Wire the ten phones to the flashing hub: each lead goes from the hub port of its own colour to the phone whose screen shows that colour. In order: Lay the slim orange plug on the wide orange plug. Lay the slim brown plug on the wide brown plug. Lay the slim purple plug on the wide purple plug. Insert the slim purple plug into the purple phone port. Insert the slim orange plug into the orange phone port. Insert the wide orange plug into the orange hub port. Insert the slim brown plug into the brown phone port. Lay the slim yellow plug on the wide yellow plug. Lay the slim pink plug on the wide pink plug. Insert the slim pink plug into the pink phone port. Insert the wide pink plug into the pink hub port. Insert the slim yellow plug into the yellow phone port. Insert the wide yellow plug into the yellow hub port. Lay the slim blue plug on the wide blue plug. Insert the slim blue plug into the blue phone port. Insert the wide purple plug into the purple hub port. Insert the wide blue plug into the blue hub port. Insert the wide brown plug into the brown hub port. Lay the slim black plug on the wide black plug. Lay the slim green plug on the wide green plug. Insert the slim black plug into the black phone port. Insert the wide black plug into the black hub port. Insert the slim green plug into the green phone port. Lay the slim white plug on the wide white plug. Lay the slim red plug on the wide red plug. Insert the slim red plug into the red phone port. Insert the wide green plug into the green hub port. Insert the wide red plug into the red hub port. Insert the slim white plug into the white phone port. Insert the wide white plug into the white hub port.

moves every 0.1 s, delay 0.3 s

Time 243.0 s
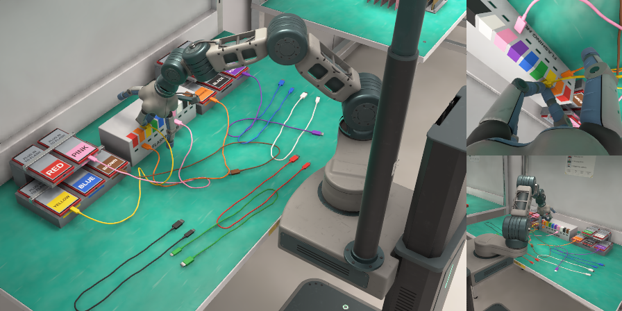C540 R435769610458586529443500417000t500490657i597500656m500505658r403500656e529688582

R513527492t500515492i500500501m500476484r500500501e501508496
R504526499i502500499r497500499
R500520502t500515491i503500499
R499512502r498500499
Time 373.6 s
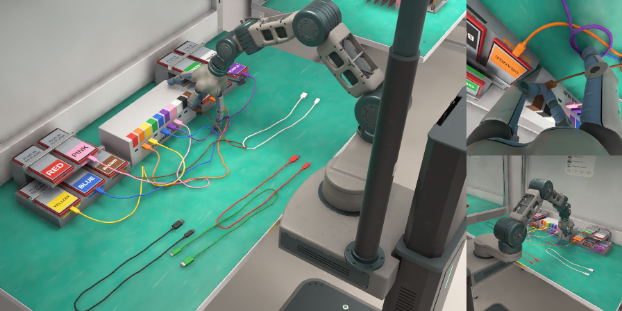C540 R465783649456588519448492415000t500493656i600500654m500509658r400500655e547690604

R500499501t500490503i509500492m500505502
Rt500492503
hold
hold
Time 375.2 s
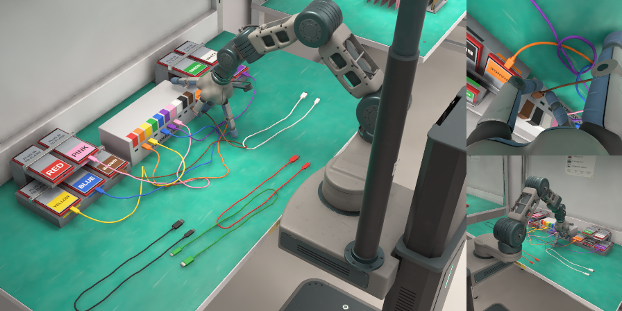C540 R471786645464590524444500417013t500484658i624500638m500516658r376500638e547687599

Rt500505500m500494500
Rt500505500m500494500
Rt500505500m500494500
Rt500505497m500492496
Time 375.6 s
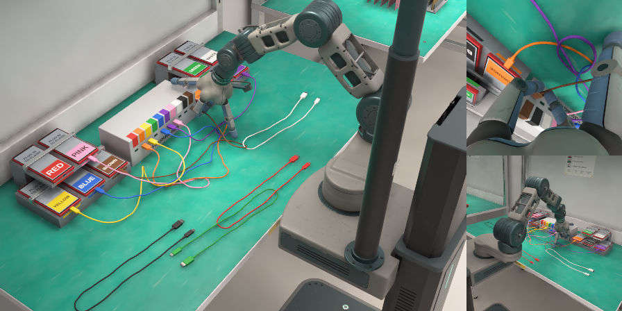C540 R471786645464590524444500417005t500488658i624500638m500512658r376500638e547687599

Rt500514492i497500502m500479488r503500503
Rt500521487i494500505m500469479r506500506
Rt500523486i493500506m500467477r507500506
Rt500517490i493500505m500475483r508500506
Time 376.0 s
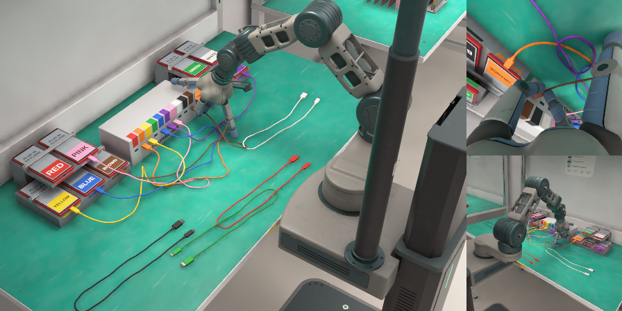C540 R471786645464590524444500417000t500490658i624500638m500510659r376500638e547687599

Rt500512494i493500505m500481489r507500506
R499500501i493500505r507500505
R497500502i493500505r507500505
R495499504t500514492i493500505m500479487
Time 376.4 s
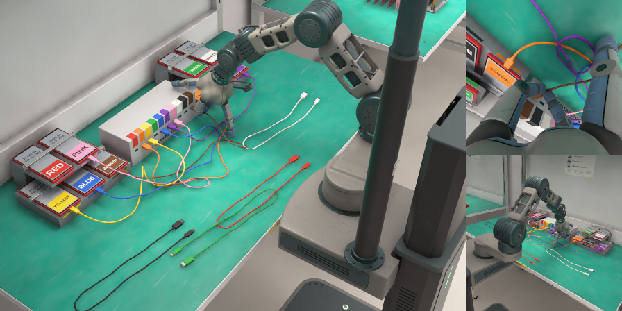C540 R471786645464590524444500417000t500492657i616500645m500509658r385500646e547687599

R493499505t500516490i493500504m500475484r505500503
R492499506t500518489i493500504m500472481r504500502
R490499507t500520487i493500504m500469478
R489499508t500522486i493500503m500466475r505500503
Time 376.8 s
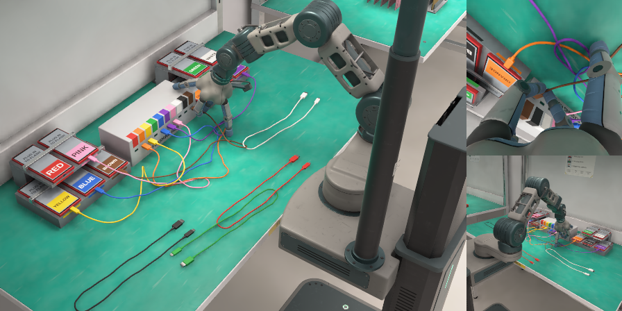C540 R471786645464590524444500417000t500492658i608500650m500509659r390500650e546687599

R487499509t500524484m500464472r507500504
R490499508i496500502r507500504e497506503
hold
hold
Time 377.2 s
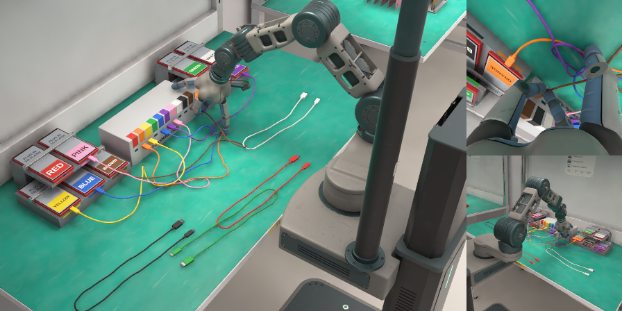C540 R470786645464590524444500417000t500493657i600500654m500509658r391500650e545688600

hold
R491499506t500523485i499500500m500464473r505500503
R493499505t500515490i507500496m500474482r501500500
R495499504t500501497i518500489m500493494r495500497
R496498503t500493500i520500488m500506499r485500489
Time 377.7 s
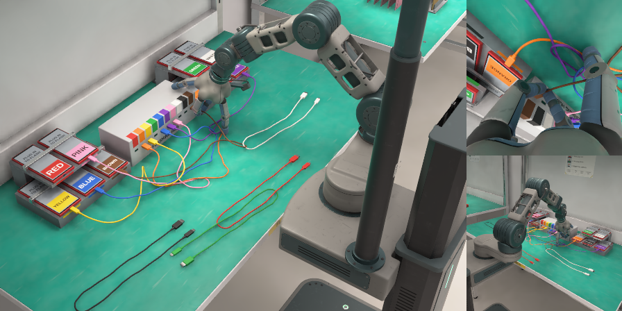C540 R470786645464590524444500417000t500493657i599500655m500509658r392500650e546689600

R498498501t500492501i518500487m500507500r486500489
R500495500t500492501i511500491m500507500
R503486498t500494501m500506500
R505477497499500498500t500494500m500507500r498500498
